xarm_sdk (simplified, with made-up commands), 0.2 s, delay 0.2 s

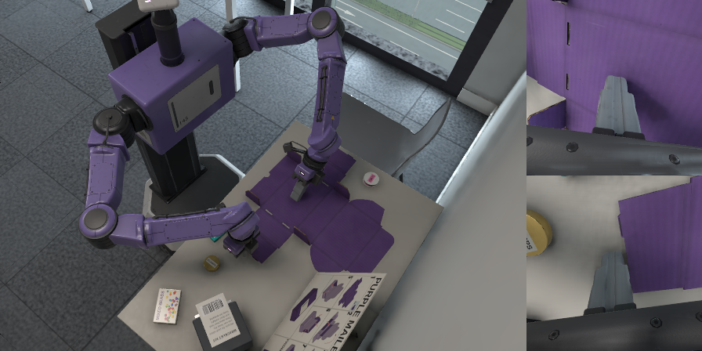R 517 -209 30, 0 1 -100, -2 100 1, 0. L 513 30 28, 1 -50 -87, -1 87 -50, 0. Base. Camera 868 -528 1230, -34 39 -86, 74 67 1
right.set_servo_cartesian([516.9, -209.2, 30.1, 179.5, -0.1, -178.8])
right.set_gripper_position(0)
left.set_servo_cartesian([513.1, 30.5, 28.4, -150.2, 0.2, -179.1])
left.set_gripper_position(0)
base.move(0.0, 0.0, 0.0)

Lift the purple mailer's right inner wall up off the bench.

right.set_servo_cartesian([517.2, -209.5, 13.9, 180.2, -0.3, -178.8])
left.set_servo_cartesian([514.6, 28.3, 12.9, -149.5, 0.0, -178.6])
